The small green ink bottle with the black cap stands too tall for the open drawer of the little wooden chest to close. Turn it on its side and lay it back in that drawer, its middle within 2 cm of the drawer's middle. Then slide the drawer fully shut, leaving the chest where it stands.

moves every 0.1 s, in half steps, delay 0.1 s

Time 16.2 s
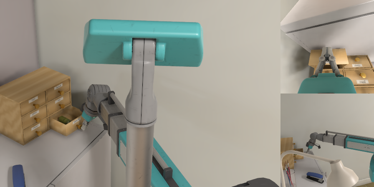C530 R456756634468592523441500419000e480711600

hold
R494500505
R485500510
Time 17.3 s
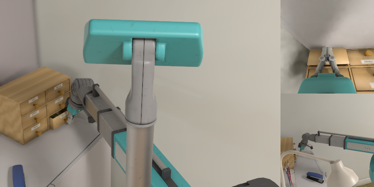C530 R439756646469592523441500419000e465711612

R487500509
R492500506
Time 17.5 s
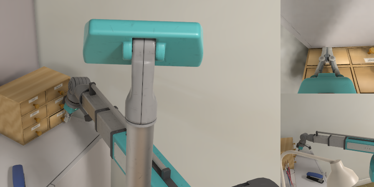C530 R436756648469592523441500419000e462711614

hold
hold
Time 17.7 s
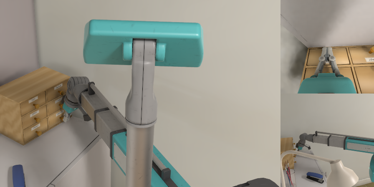C530 R436756649469592523441500419000e462711615

hold
R504498498501500502540
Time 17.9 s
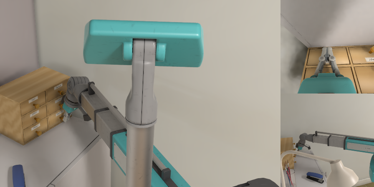C530 R436756649469592523441500419000e461711615

R511496492503500505540
R527490482505500509540
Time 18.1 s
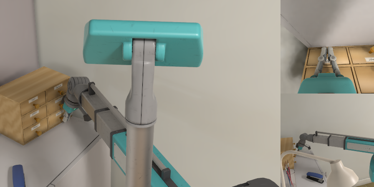C530 R436756649468592524441500419006e462711615

R538486473508500511540
R539486471509500513540
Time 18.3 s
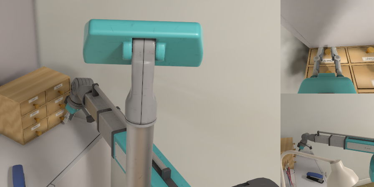C530 R439755646464590525441500419024e465711612

R536488474509500513540
R525492483506500508533
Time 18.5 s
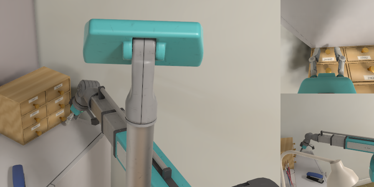C530 R443754643460587529441500419041e471711607

R514494488505500504500
R506496495
